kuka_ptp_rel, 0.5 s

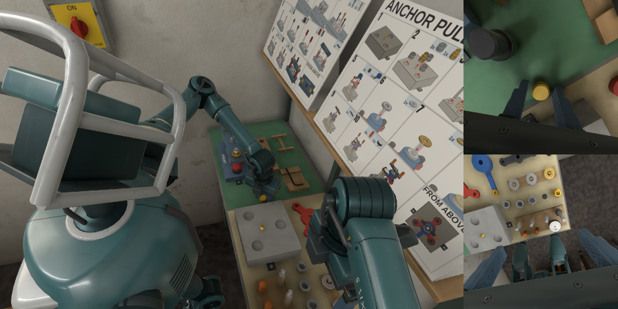R joints 115 33 -89 108 -65 97 -104, 383 -97 1122, 0 0 -100, 0 -100 0, 110. L joints 91 63 -118 120 -111 69 109, 382 291 836, 9 10 -99, 74 -68 0, 37. Torso joints 395. Base. Camera 202 -268 1605, 9 72 -69, 99 -16 -3

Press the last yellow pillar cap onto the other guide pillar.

L: PTP_REL {A1 -0.01, A2 0.39, A3 0.04, A4 0.29, A5 -0.28, A6 -0.30, A7 -0.02}
L: GRIP(12.7)
